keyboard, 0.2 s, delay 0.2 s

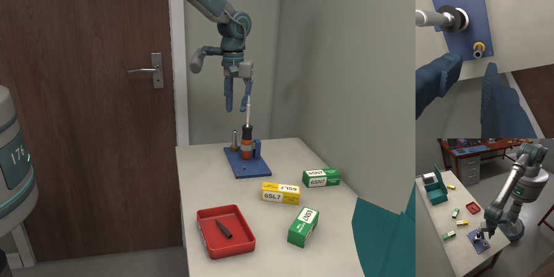R 74 315 911, -1 100 -1, -94 0 33, 30. Camera 478, 0 42 91, 100 1 0

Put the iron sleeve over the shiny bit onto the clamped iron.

> f13
